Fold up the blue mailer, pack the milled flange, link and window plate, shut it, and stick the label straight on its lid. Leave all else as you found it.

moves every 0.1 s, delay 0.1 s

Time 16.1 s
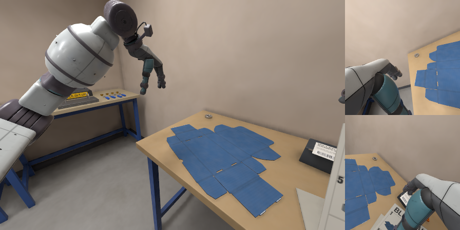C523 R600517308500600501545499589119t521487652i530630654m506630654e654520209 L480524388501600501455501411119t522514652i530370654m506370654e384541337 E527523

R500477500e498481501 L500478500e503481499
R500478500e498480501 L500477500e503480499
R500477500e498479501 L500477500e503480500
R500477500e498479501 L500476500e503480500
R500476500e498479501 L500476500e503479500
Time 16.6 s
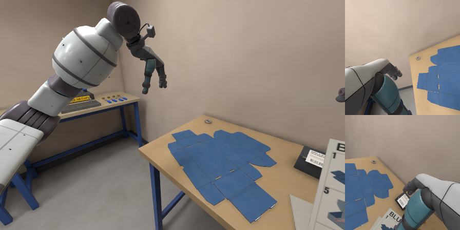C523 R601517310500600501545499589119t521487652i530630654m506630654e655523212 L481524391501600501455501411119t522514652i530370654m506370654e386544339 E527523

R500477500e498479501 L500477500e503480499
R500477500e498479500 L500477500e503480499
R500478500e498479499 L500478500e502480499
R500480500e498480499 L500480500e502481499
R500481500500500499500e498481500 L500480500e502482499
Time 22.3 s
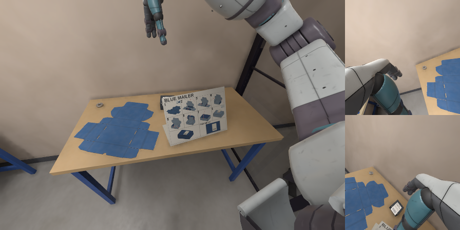C542 R485520387500600501457499590119t521487652i530630654m506630654e595524355 L347527343500600500542500409119t522514652i530370654m506370654e339548234 E475542

B499531489
B499532489
B498534488
B498536488
B499537487
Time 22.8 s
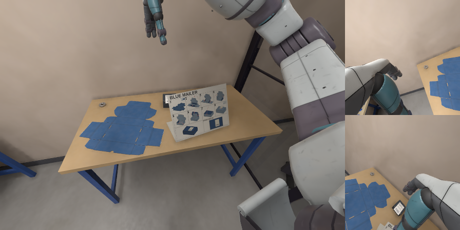C542 R485521387500600501457499590119t521487652i530630654m506630654e596524356 L347527343500600500542500409119t522514652i530370654m506370654e341548234 E475542

B499538487
B499539486
B498540486
B498540486
B499540486
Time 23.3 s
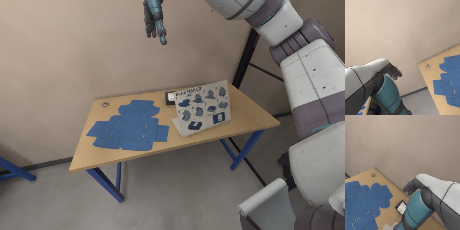C542 R485521387500600501457500590119t521487652i530630654m506630654e595524354 L347528343500600500542500409119t522514652i530370654m506370654e339548234 E475542

B499541486
B498541486
B498540486
B499540486
B499540487
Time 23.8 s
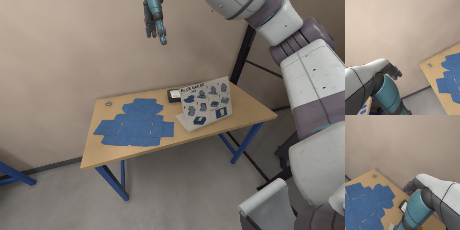C542 R485521387500600501457499590119t521487652i530630654m506630654e596524356 L347528343500600500542500409119t522514652i530370654m506370654e341548235 E475542

B499539487
B498537487
B498536487
B499535488
B499534488
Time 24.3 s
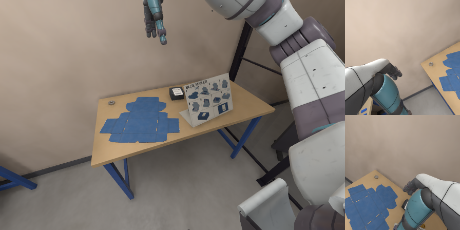C542 R485520387500600501457499590119t521487652i530630654m506630654e596524356 L347528343500600500542500409119t522514652i530370654m506370654e341548235 E475542

B499532489
B499530490
B499528491
B499526491
B499523492
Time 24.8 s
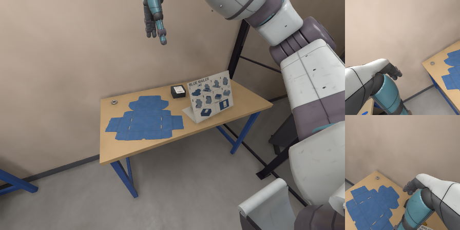C542 R485520387500600501457499590119t521487652i530630654m506630654e595524355 L347528343500600500542500409119t522514652i530370654m506370654e340548235 E475542

B499521492
B499519493
B499516494
B499514496
B499511497
